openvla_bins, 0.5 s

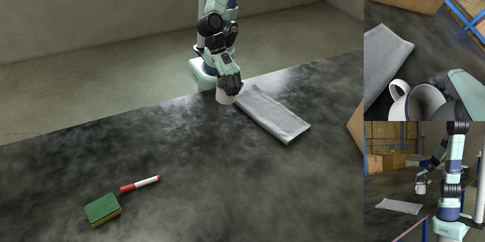R 178 -138 1052, 0 70 72, 58 58 -57, 75, tips 15 3 125, 21 94 125, 4 93 125, -13 89 122, -28 91 109. Camera 803, 0 -70 -72

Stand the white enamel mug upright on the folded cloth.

200 118 150 128 81 79 160 128 128 128 128 128 128 128 128 128 128 128 128 128 128 128
